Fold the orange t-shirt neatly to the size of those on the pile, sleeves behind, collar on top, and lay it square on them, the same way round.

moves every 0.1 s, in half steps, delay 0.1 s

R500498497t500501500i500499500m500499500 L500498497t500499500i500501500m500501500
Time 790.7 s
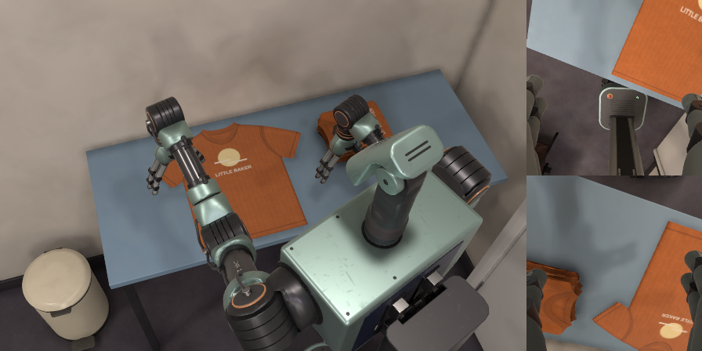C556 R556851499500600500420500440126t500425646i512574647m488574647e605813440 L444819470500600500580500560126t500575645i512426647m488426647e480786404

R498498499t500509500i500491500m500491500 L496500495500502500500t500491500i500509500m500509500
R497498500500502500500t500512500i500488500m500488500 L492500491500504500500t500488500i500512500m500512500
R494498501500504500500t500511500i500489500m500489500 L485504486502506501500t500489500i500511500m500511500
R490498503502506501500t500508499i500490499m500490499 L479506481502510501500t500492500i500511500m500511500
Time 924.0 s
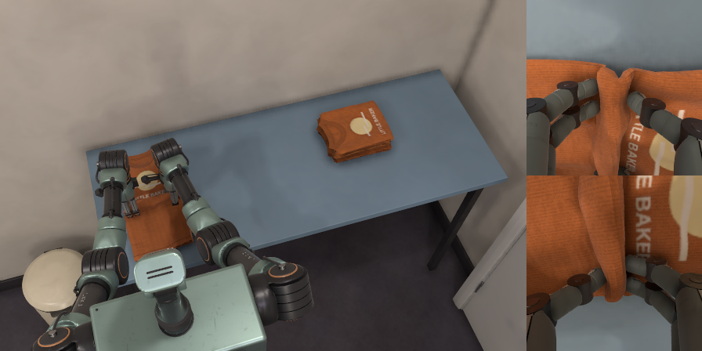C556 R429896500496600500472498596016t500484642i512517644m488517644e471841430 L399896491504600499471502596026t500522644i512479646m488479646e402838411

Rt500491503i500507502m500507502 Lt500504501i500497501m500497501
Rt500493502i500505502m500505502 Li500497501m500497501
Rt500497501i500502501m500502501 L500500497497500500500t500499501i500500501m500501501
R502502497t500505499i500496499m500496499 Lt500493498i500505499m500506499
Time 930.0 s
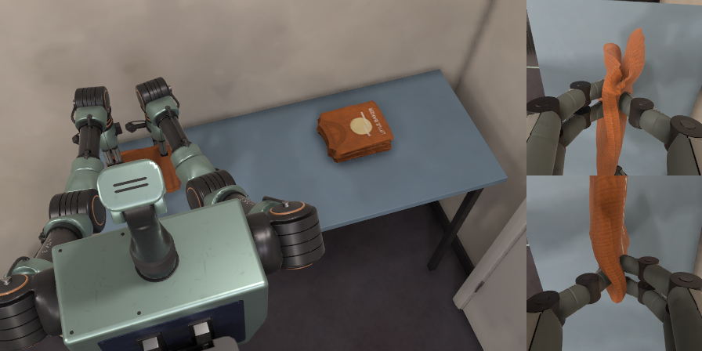C556 R429833500495600503472496596003t500491642i512511645m488511645e471779428 L399833491504600497471504596003t500510642i512490645m488489645e401772412

hold
hold
hold
hold
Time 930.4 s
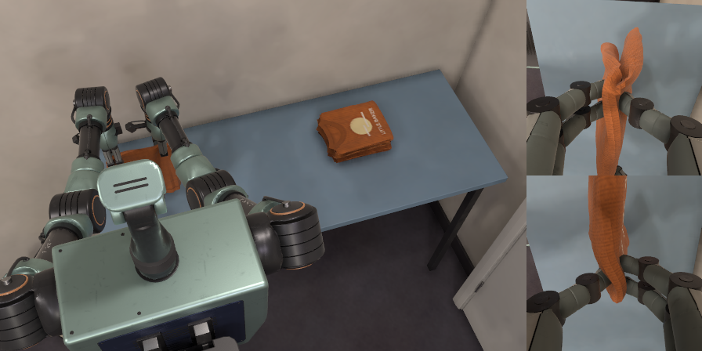C556 R429833500495600503472496596003t500491642i512511645m488511645e471779428 L399833491504600497471504596003t500510642i512490645m488489645e401772412

hold
hold
hold
hold
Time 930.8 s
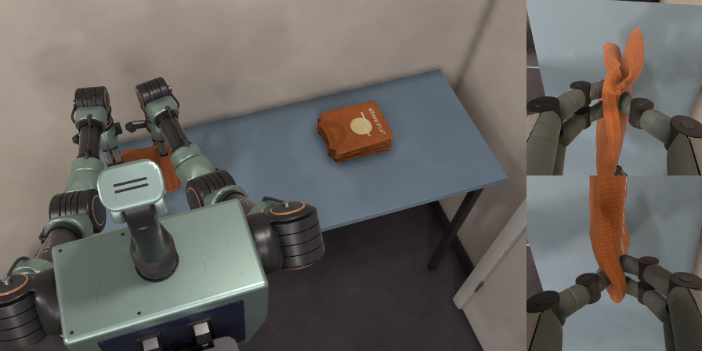C556 R429833500495600503472496596003t500491642i512511645m488511645e471779428 L399833491504600497471504596003t500510642i512490645m488489645e401772412

hold
hold
hold
hold
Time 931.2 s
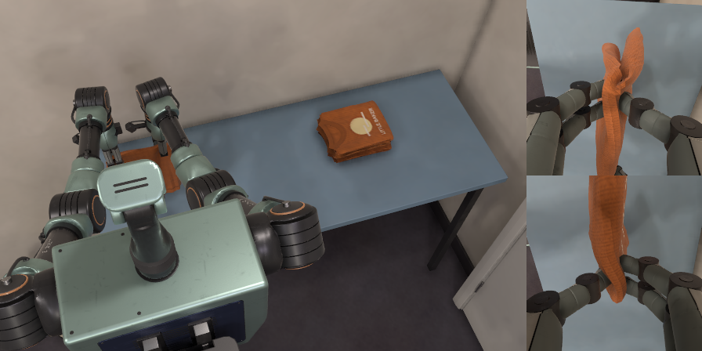C556 R429833500495600503472496596003t500491642i512511645m488511645e471779428 L399833491504600497471504596003t500510642i512490645m488489645e401772412

hold
hold
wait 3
R498496499500498500500 L499496494500498500500
R497496500500494500500 L499494494498496499500
